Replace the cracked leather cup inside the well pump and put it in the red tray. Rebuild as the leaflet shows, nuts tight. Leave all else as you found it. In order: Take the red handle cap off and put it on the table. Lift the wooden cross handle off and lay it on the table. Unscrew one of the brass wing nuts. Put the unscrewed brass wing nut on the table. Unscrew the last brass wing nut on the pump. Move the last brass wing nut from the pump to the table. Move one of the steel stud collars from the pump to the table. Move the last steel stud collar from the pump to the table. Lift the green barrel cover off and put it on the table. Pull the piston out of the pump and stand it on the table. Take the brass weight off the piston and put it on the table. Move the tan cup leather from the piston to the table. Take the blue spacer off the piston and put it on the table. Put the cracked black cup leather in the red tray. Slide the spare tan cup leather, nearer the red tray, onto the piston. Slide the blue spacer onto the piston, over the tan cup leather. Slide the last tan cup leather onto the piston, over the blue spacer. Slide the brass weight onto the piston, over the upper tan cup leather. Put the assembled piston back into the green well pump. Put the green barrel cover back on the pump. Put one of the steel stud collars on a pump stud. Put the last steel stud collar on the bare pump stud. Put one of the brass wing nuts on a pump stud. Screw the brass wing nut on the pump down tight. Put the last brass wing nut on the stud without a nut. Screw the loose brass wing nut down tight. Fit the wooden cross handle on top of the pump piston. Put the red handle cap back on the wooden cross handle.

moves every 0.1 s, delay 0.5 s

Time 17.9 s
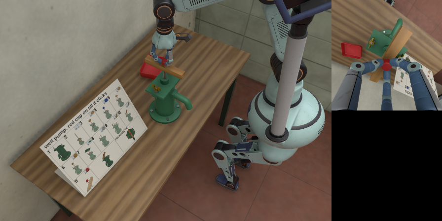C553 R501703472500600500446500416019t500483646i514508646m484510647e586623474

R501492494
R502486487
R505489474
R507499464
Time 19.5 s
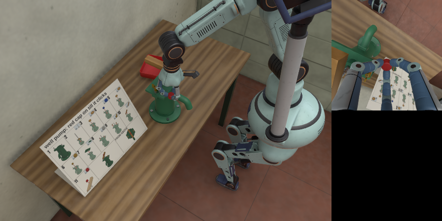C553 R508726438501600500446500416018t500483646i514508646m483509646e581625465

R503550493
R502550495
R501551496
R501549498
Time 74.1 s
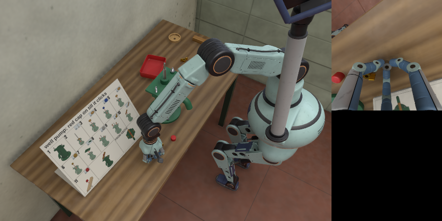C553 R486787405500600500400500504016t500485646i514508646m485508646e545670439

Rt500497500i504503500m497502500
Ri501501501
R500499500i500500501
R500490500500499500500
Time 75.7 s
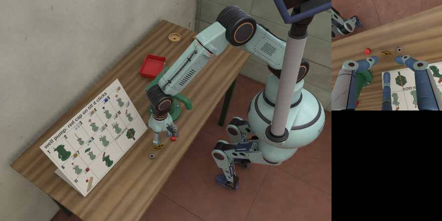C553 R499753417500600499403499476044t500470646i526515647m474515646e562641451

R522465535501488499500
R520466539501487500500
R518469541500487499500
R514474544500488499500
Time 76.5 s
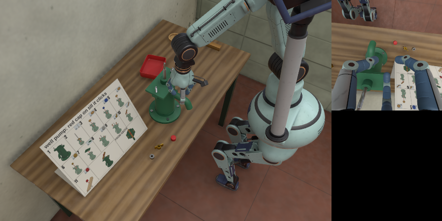C553 R520721446499600499419499442044t500470646i526515647m474515646e594620470

R478517546501488500500
R476523535501489500500
R478524525500491500500
R484520514500494500500
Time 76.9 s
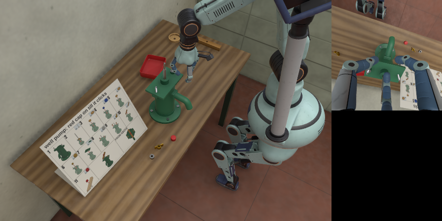C553 R522715468500600499431499428044t500470646i526515647m474515646e601618475

R491513506501497501500
R497506502501498501500
hold
hold
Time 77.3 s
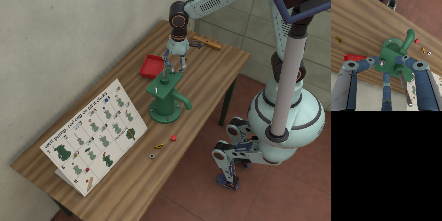C553 R512723484501600499444499417044t500470646i526515647m474515646e589622478

hold
hold
R499508501t500504501i495497500m503498501
R499516501
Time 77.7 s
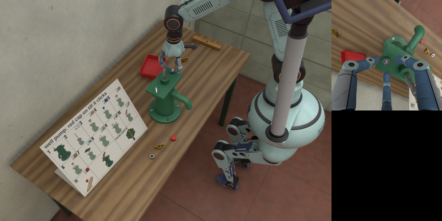C553 R510727485500600500446500416044t500470646i526515647m474515646e586624478

R499517501t500505500i495497500m504498500
R500513500t500506500i495497500m505497500
R500507500t500506500i495497500m505497500
Rt500506500i495497500m504497500
Rt500506500i495497500m505497500
Rt500506500i495497500m505497500
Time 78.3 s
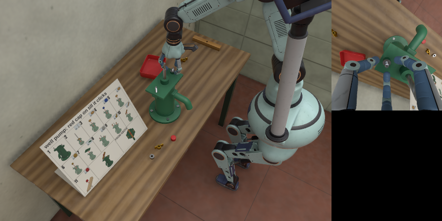C553 R510731486500600500446500416037t500474647i522513647m476514647e584625479

Rt500506500i495497500m505497500
R500502501t500501499i494496499m501500499
Ri494496499m500500499
Ri494495499
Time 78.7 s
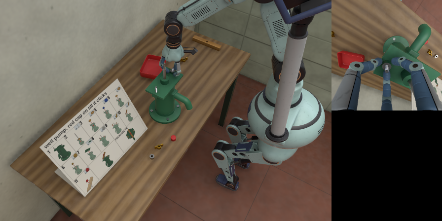C553 R510733486500600500446500416024t500481647i518510647m481511647e583625479

hold
Ri494495499
Rt500501500i493495499
hold
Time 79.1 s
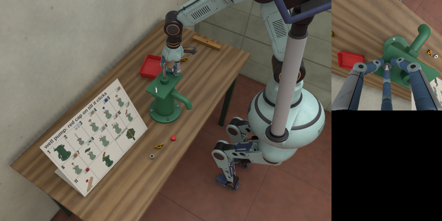C553 R510733486500600499446499416019t500484647i515510648m484510647e583625479

Rt500503499i494496497m503498499
Rt500508497i488493493m509495496
Rt500512494i483489489m515491492
Rt500513494i482488488m517491491
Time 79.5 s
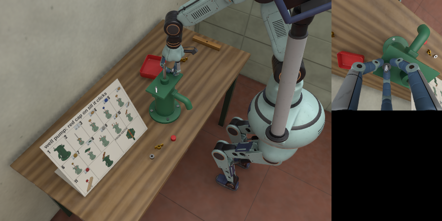C553 R510733485500600499446499416019t500483647i514509648m483510647e583625479

Rt500512494
Rm517491491
Ri483490490
hold
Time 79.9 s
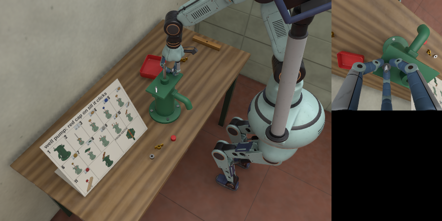C553 R510733485500600499446499416016t500485647i512508648m484509646e583625479

hold
R499490501
R500478502
R501470505t500511495i484491491m514492492
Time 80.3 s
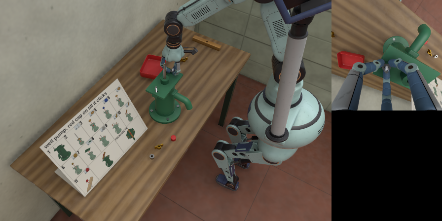C553 R510733486500600500446500416014t500485646i511507647m484509646e583625479

R502469512t500512494i482491489m515490491
R506478527
R511491539t500508496i486494493m511493494
R513507544i487494493
R513521543
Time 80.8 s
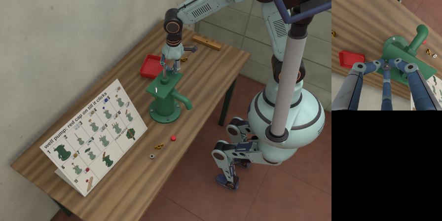C553 R510727486500600500446500416014t500486646i512507647m485509646e587623478

R512532542t500509495i486493492m513492493
R511537538t500511495i484492491m515491492
R510541534t500512494i483491490m517490491
R509543530m517490490
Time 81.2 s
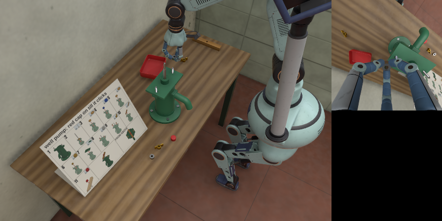C553 R513720499499600500446499416015t500485646i511507647m484509646e590622481

R508547527
R507548523
R506550519
R505551516
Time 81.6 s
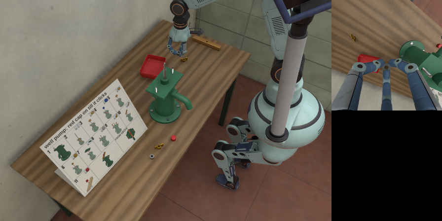C553 R519737518500600499446499416014t500485646i511507647m484509646e585626488

R504552512
R503551509
R502544505
R501535501
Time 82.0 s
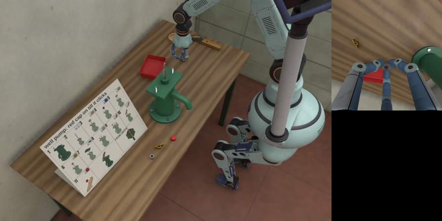C553 R522758529500600500446500416014t500485646i511507647m484509646e576635497

R500524500
R500514500500500500500
R500506500
hold
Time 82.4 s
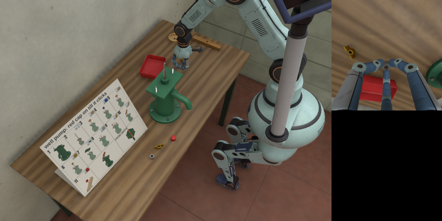C553 R523780533500600500446500416014t500485646i511507647m484509646e566647506

hold
R500500500i483493491
hold
hold
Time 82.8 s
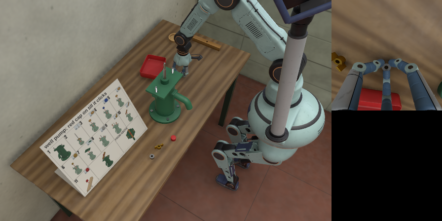C553 R523787533500600500446500416014t500485646i511507647m484508646e563652508

hold
Rt500507496i490495495m510494495
Rt500501499i498499499m502499499
Rt500498500i501501500m499501500
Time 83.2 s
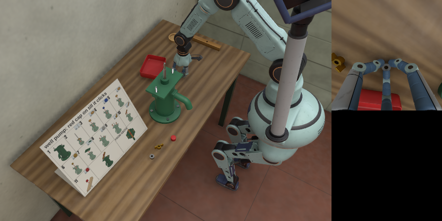C553 R523787533500600500446500416014t500485646i511507647m484508646e563652508

Rt500497500i503502500m497502500
Rt500493500i510506500m494504500
Rt500480500i523513499m482511500
Rt500477500i530517497m481512500
Ri526514497
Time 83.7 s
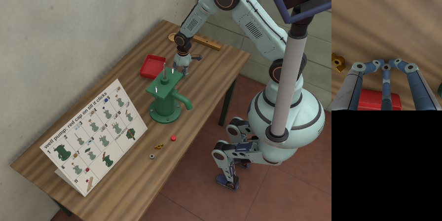C553 R523787533500600500446500416016t500484646i511507647m483509646e563652508

Rt500492500i509505500m490507500
Ri499499501m493504499
R500497500i495497502m495503500
R500487500m501500500
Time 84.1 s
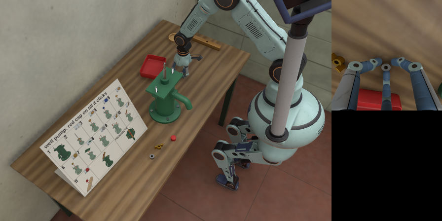C553 R523787533500600500446500416044t500470647i525515647m473515647e563652507

R499475499m504498500
R497462497i499499500m504497500
R494454495m503498500
R492451494
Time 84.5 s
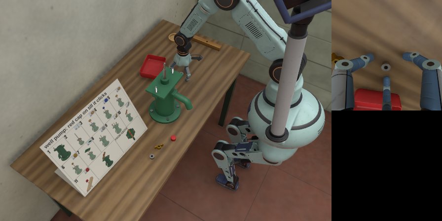C553 R523787533500600500446500416074t500458646i540523646m460523646e563651507

R490450492
R489450490
R489451489
R489453487
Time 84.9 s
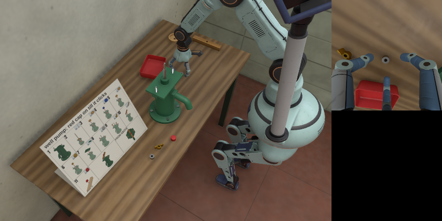C553 R522774532500600500446500416070t500458646i537521647m462522646e570642502

R487452485
R487453483
R487454482
R487455480
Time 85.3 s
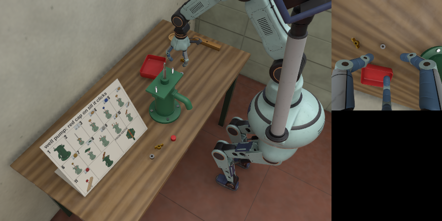C553 R518752528500600500446500416069t500458646i537521647m463521646e577633495

R487456477
R487458474
R487460471
R487464468
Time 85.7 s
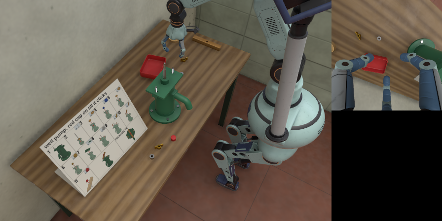C553 R513730521500600500446500416069t500458646i537521647m463521646e583627488

R487468463
R488474457500500500500
R491482454
R494493452
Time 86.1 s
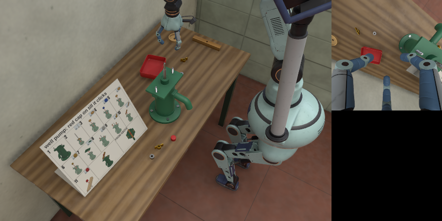C553 R507711510500600500446500416069t500458646i537521647m463521646e587624483

R496502454
R499509462
R501512474
R501510483
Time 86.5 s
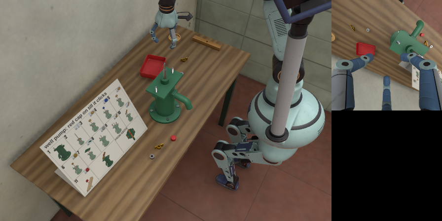C553 R502698493500600501446500416069t500458646i537521647m463521646e587624479

R500506491
R500503497
hold
hold
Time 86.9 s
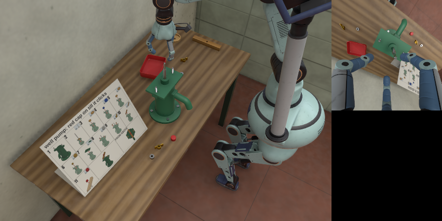C553 R501699475500600501446500416069t500458646i537521647m463521646e586623475

hold
hold
R500510501t500509500i492495500m508495500
R500522501t500512500i490494500m510494500
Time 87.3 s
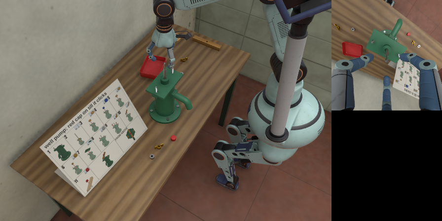C553 R501702471500600500446500416069t500458646i537521647m463521646e586623474

R500534500t500502500i498499500m501499500
R500542500t500507498i490494497m510494497
R500544500t500503500i496498500m504498500
R500539500t500510498i489494497m511494497
R500528500t500518494i479488491m520489491
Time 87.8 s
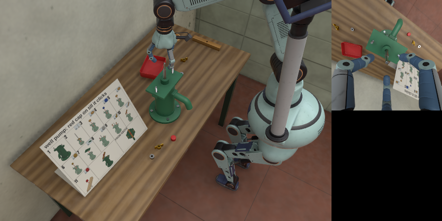C553 R501706472500600500446500416055t500465647i532518647m469518646e585624474

R500518500t500503499i495498499m504498499
R501508500t500493503i508505504m492505504
Rt500487505i513508506m487507506
R500503500i513507505m488506505
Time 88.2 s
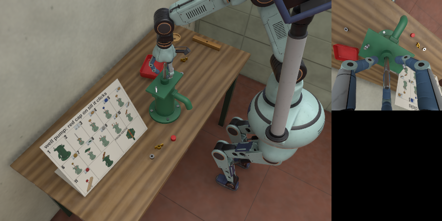C553 R501724472500600500446500416041t500471646i525514645m476514645e580627475

Ri513507505m488506505
Rt500495500i509505501m483509505
R500501500i504502500m480511506
R499498500t500497500m478512505
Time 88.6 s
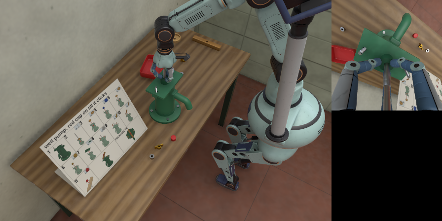C553 R501728472500600500446500416030t500472646i517510643m482511643e579627475

R499497500m490506502
Rm503499499
R500500500m507496499
R499503500
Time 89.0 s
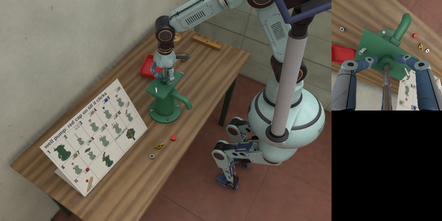C553 R501728472499600500446500416050t500466647i530518647m474515646e579627475

Rm503498499
hold
hold
R501501500
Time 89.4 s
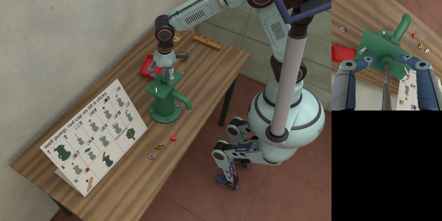C553 R501728472500600500446500416056t500465647i530518647m467519647e579627475

R500503500
R500504500
R500504500
R500504500
R500504500
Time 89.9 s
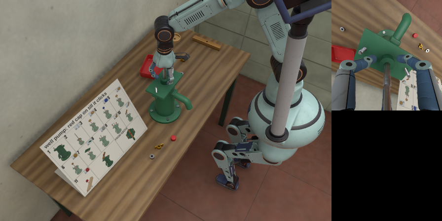C553 R501728472500600500446500416054t500465647i530518647m470517646e578627475

R500503500
R500500500
hold
hold
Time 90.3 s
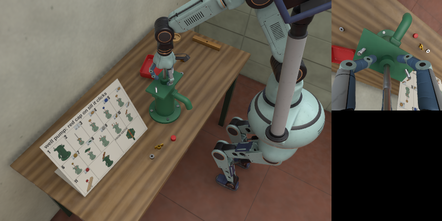C553 R501730472500600500446500416054t500465647i530518647m470517646e578628475

hold
hold
hold
Rt500503500i497498500m502499500
